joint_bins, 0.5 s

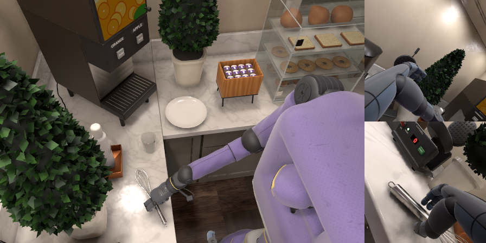R joints 16 13 -20 60 24 -18 -18, 527 -228 883, 30 -5 -95, 89 37 27, 39, tips 16 13 105, 26 67 106, 7 67 106. L joints 31 28 -21 132 -140 53 -84, 453 83 1416, 19 -98 -11, -98 -18 -5, 83, tips 17 11 104, 26 -92 107, 7 -92 107. Torso joints 583. Camera 490 229 1996, -10 -62 -78, -99 15 1

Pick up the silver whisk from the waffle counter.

130 127 127 124 129 130 128 87 129 133 128 128 124 128 128 124 128 128 128 128 128 128 128 128 255 128 128 128 128 128 128 128 128 128 128
